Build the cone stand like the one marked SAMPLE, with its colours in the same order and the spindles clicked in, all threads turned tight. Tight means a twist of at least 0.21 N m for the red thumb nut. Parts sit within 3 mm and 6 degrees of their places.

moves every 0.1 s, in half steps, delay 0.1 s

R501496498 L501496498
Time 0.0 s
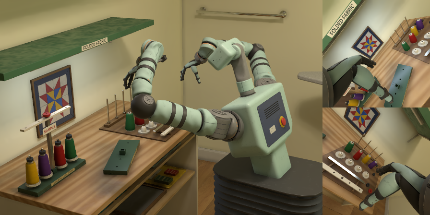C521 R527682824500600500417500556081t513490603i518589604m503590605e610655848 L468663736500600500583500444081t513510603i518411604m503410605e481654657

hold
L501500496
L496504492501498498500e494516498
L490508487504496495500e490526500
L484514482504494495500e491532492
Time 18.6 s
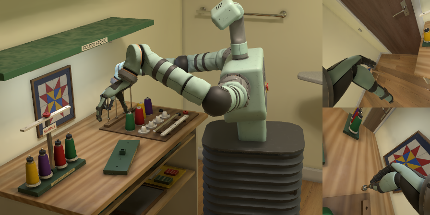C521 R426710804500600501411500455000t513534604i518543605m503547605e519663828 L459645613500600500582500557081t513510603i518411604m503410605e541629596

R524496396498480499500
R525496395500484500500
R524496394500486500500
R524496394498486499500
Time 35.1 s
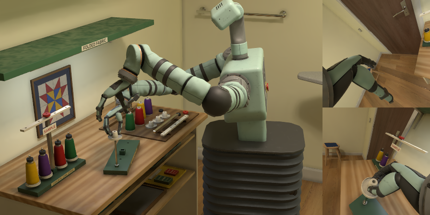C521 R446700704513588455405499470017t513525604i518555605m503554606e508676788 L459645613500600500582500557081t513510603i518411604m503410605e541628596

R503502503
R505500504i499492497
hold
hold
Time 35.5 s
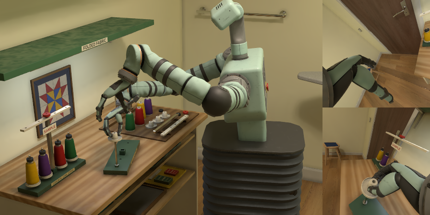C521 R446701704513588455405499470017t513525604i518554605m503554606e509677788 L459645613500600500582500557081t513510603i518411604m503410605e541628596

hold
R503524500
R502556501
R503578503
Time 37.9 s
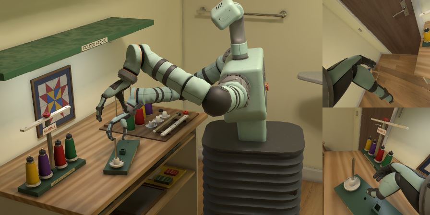C521 R448713726503588453401498489037t513516604i518565605m503566605e517688802 L459645614500600500582500557081t513510603i518411604m503410605e541628596

R524466601498536499500
R524466601498536499500
R523466603500538500500e535494562
R523466603500538500500
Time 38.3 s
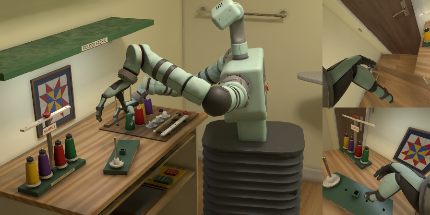C521 R452705748490588453402499518047t513510604i518569605m503569605e526690817 L459645613500600500582500557081t513510603i518411604m503410605e541629596

R525468602498538499500
R525470602498538499500
R523474603500536500500
R523480603500536500500
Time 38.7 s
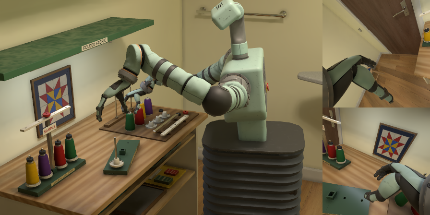C521 R456699770477587456410499545047t513509604i518569605m503569605e534688829 L459645613500600500582500557081t513510603i518411604m503410605e541628596

R524486604498532499500
R523492606498522499500
R522498607501516498500
R523504608501514498500
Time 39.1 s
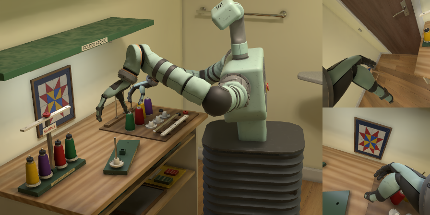C521 R460696793469587461421499562047t513509604i518569605m503569605e545686840 L459645613500600500582500557081t513510603i518411604m503410605e541628596

R523508606500514500500
R523510606500514500500
R523512606500514500500
R521512604500514500500
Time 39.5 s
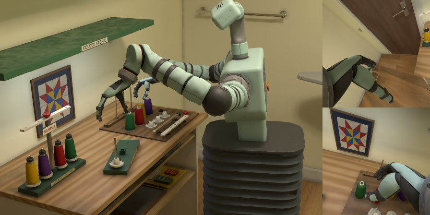C521 R465699817465587464428500569047t513509604i518569605m503569605e560682849 L459645614500600500582500557081t513510603i518411604m503410605e541628596

R523510603500516500500
R524510604500516500500
R523512603502514501500
R519512597502514501500
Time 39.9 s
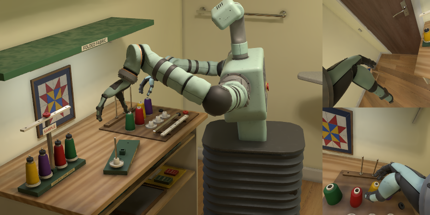C521 R469702840462587468436500577047t513509604i518569605m503569605e572677854 L459645614500600500582500557081t513510603i518411604m503410605e541628596

R513518577500512500500
R500526538
R494524511
R496512499
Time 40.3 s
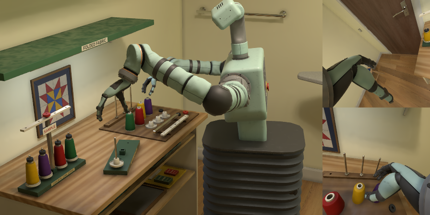C521 R471707853460586470441500581047t513509604i518569605m503569605e577677854 L459644614500600500582500557081t513510603i518411604m503410605e541628596

hold
hold
R503496500500502500500
hold
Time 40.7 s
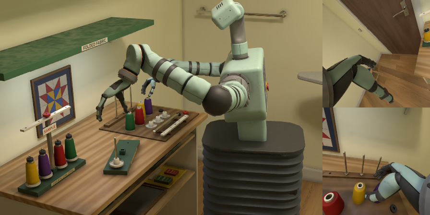C521 R470708853460587470441500581047t513509604i518569605m503569605e576678854 L459645614500600500582500557081t513510603i518411604m503410605e541628596

hold
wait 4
R501498498
hold
hold
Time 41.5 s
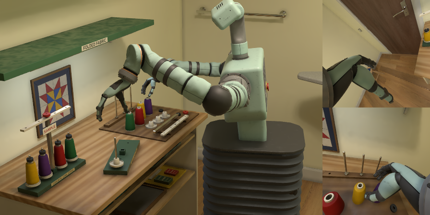C521 R470708853459587471442500581047t513509604i518569605m503569605e576678854 L459644614500600500582500557081t513510603i518411604m503410605e541628596

hold
R491522492
R478546482
R472558477
R472560480t500504500i500497500m500498500
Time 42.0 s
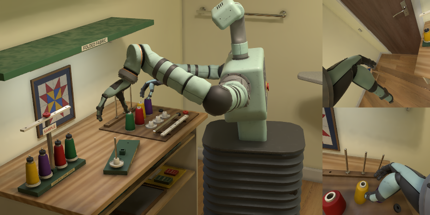C521 R467713851459587471442500581047t513509604i518569605m503569605e573682852 L459644614500600500582500557081t513510603i518411604m503410605e541628596

R480544484t500506500i500495500m500495500
R489526488t500506500i500495500
R497510495t500504500i500495500m500495500
Rt500504500i500496500m500495500
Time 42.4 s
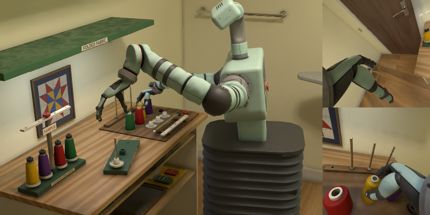C521 R462724848460587471442500581038t513514604i518565605m503565605e569689847 L459645614500600500582500557081t513510603i518411604m503410605e541628596

R502498501t500499500i500496500m500496500
Rt500501500i500499500m500501500
Rt500507499i500497500m500499500
Rt500514498i500495499m500498499
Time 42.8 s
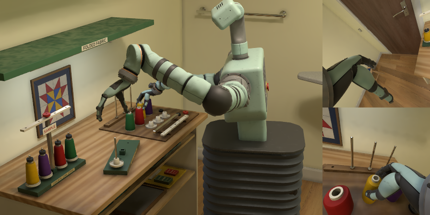C521 R462724847459587471442500581035t513514604i518561605m503563605e568689847 L459645614500600500582500557081t513510603i518411604m503410605e541628596

R503492500t500514498i500493499m500496499
R502462501500498500500t500513498i499491499m500494499e497478513
R502428501500496500500i499491498e496460525
R502406501500492500500
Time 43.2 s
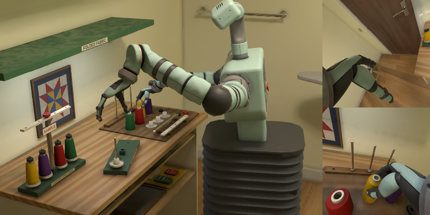C521 R462719848460587470441500581032t513517604i518561606m503562605e568687848 L459644614500600500582500557081t513510603i518411604m503410605e541628596

R501392498500486500500t501513497
R502388491500484500500
R499392479500484500500
R495412452500482500500
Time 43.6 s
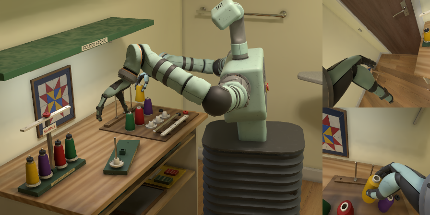C521 R462696846463587467433500575032t513517604i518561605m503562605e567675854 L459644614500600500582500557081t513510603i518411604m503410605e541629596

R492434424500480500500
R490460404500482500500
R489480396499484502500
R488492393497484500500
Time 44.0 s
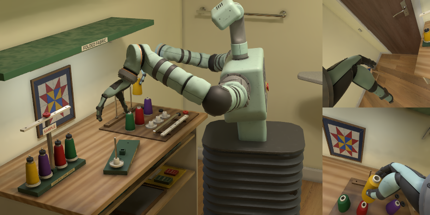C521 R460685828468587463424500565032t513517604i518561605m503562605e561669855 L459645614500600500582500557081t513510603i518411604m503410605e541629596

R488496393498486499500
R490496392500486500500
R491496393499486502500
R490496394499484502500
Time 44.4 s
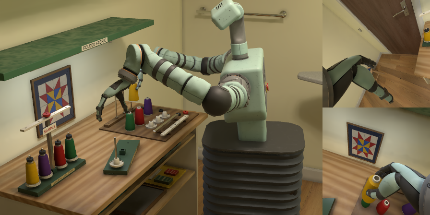C521 R457684804472587459417500556032t513517604i518561605m503562605e549672850 L459645614500600500582500557081t513510603i518411604m503410605e541629596

R488496393499484502500e438520453
R490496392500486500500e437518447
R491496393498486499500
R490496394497486500500
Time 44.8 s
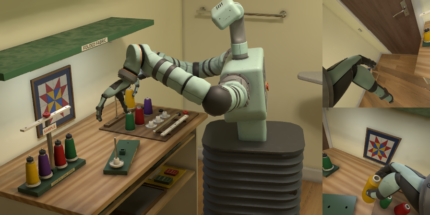C521 R455684780477587456412500547032t513517604i518561605m503562605e536675840 L459645614500600500582500557081t513510603i518411604m503410605e541628596

R490498394499486502500
R490498394500486500500
R490496394500486500500
R490496394499486502500
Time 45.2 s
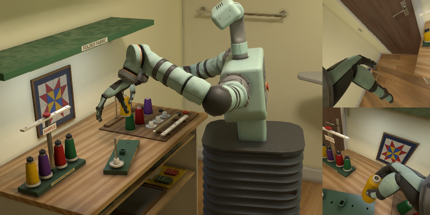C521 R452685756482587454407500537032t513517604i518561605m503562605e523676826 L459645613500600500582500557081t513510603i518411604m503410605e541628596

R490496394499486502500
R490496397499486502500
R490496397497486500500
R490496394498484499500
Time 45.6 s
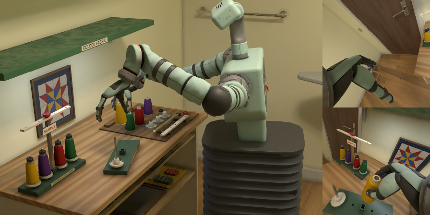C521 R449685733487587452404500527032t513517604i518561605m503562605e513675810 L459645613500600500582500557081t513510603i518411604m503410605e541628596

R490496397500484500500
R491496406499486502500
R491496418499490502500
R494496444499492502500
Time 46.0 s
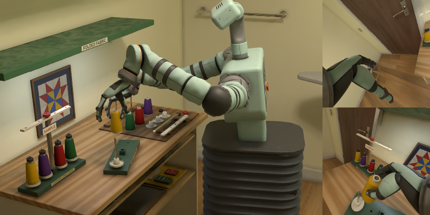C521 R447685710493587451401501516032t513517604i518561605m503562605e507672792 L459645613500600500582500557081t513510603i518411604m503410605e541628596

R498496468
R502496488
hold
hold
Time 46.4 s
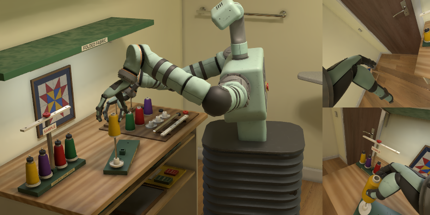C521 R446685703494587451401500514032t513517604i518560605m503562605e506670785 L459645613500600500582500557081t513510603i518411604m503410605e541628596

hold
R502496501
hold
hold
hold
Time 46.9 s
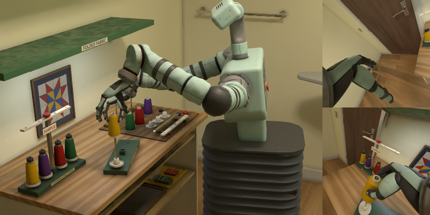C521 R446685703493587451401500514032t513517604i518560605m503562605e506670785 L459645613500600500582500557081t513510603i518411604m503410605e541628596

hold
hold
R502496504
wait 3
R504504501504498498500
R504512501508498496500
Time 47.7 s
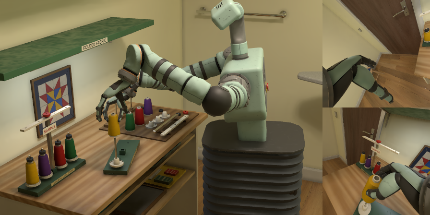C521 R446685704493587451401500514032t513517604i518560605m503562605e506670785 L459645613500600500582500557081t513510603i518411604m503410605e541628596

R503516500507500498500
R503516500
hold
R503498503
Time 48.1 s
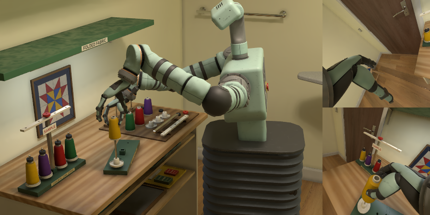C521 R446689703495589455401501513032t513517604i518561605m503562605e506671784 L459645613500600500582500557081t513510603i518411604m503410605e541628596

hold
hold
R502524501
R502556501
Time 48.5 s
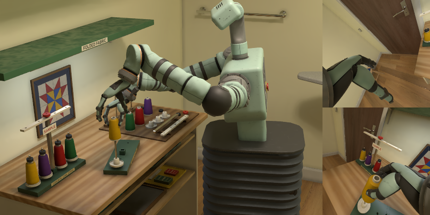C521 R446689703495589454401501513032t513517604i518561605m503562605e507671784 L459645613500600500582500557081t513510603i518411604m503410605e541628596

R503576503
R503584503e514536501
R503578503e513530500
R503564503
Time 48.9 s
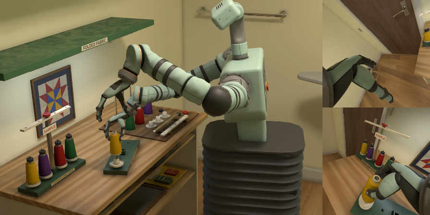C521 R446707703495589455401501513032t513517604i518561605m503562605e510678784 L459645613500600500582500557081t513510603i518411604m503410605e541628596

R504544501
R503526503t501510498i500494499m501496499
R503512503t500504500i500498500m500499500
Rt500499500i500501500m500501500
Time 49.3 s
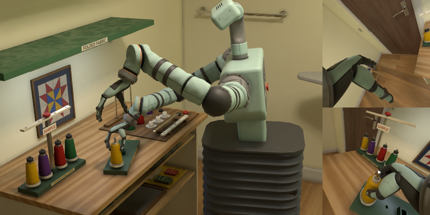C521 R446717703495589455401501513032t513516604i518561605m503562605e512683784 L459645613500600500582500557081t513510603i518411604m503410605e541628596

R502498501t500499500i500501500m500501500
Rt500499500i500502500m500502500
Rt500498500i500502500m500503500
Rt500495500i500506500m500506500
Rt500495500
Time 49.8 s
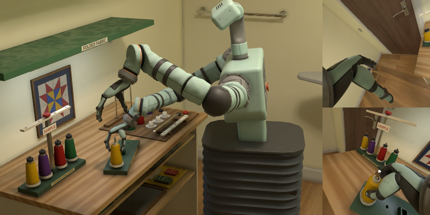C521 R446717703495589455401501513037t513514605i518563605m503565606e512683783 L459645613500600500582500557081t513510603i518411604m503410605e541628596

R504482508t500502500i500499500m500497500
R505456522i500496500
R507432539500502500500t501514498i500492499m500496499
R513422551501504498500t500502500i500499500m500499500e489474545
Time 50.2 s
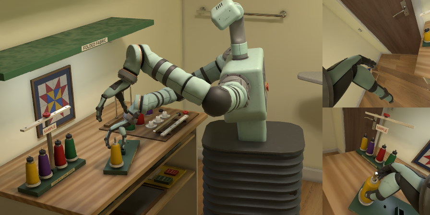C521 R446713705495589455401501513039t513513605i518565605m503565606e512682786 L459645613500600500582500557081t513510603i518411604m503410605e541628596

R521428563505510497500
R530448575511520493500
R536464583513528490500
R539472585516532490500
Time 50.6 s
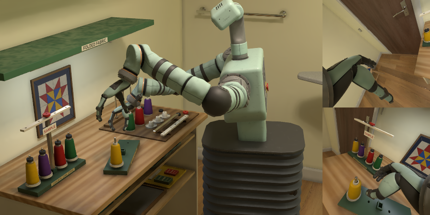C521 R450699719494591458402503522035t513516604i518563605m503564605e510678796 L459645614500600500582500557081t513510603i518411604m503410605e541629596

R539476585516532490500
R538478587516532490500e503480538
R534480589516532490500
R530484591515530491500
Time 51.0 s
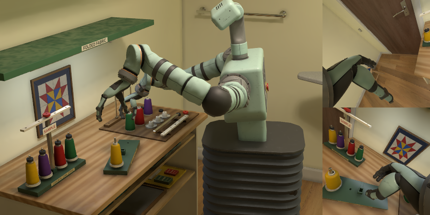C521 R458694738491595470411506545036t513515605i518564605m503564606e512676805 L459645613500600500582500557081t513510603i518411604m503410605e541629596

R526488595512524492500
R523488603509518492500
R519492607508516493500
R516496608507514495500e539490567
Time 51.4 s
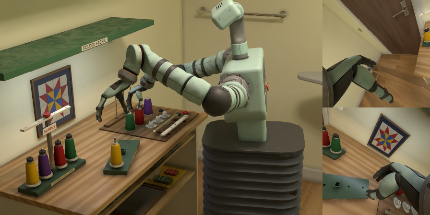C521 R463692758492598480421506560036t513515605i518564605m503564606e515670818 L459645613500600500582500557081t513510603i518411604m503410605e541628596

R517496606507514495500e542496562
R519496605508514496500e546492560
R524498604508512496500e552492560
R529498601505510497500e559494558
